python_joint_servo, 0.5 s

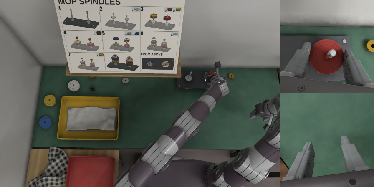R joints 42 19 4 117 0 40 -26, 318 -419 131, -1 0 -100, 26 96 0, 49. L joints -48 62 11 46 -36 34 -122, 562 -263 64, 58 -16 -80, -26 -96 0, 58. Torso joints 634. Base. Camera 79 144 1287, 32 -2 -95, -8 -100 -1
right.servo_j([0.726, 0.330, 0.064, 2.048, -0.004, 0.704, -0.455])
right.gripper.move(0.049)
left.servo_j([-0.841, 1.088, 0.187, 0.804, -0.629, 0.591, -2.122])
left.gripper.move(0.058)
torso.move(0.634)
base.move(0.000, 0.000, 0.000)

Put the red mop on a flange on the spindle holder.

right.servo_j([0.725, 0.334, 0.064, 2.045, -0.005, 0.705, -0.455])
left.servo_j([-0.841, 1.103, 0.188, 0.795, -0.635, 0.586, -2.116])
left.gripper.move(0.048)
